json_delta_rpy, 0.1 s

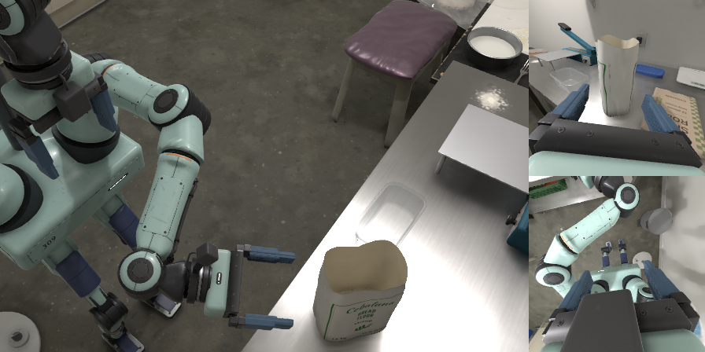R 289 -68 343, 0 0 -100, 0 -100 0, 94. L 588 5 123, 82 55 -18, 53 -83 -17, 94. Camera 748 -274 823, -36 50 -79, 82 58 0

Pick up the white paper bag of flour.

{"left": {"position": {"x": 1.7, "y": 0.2, "z": -1.1}, "rotation": {"roll": -0.8, "pitch": -1.8, "yaw": 1.9}}}
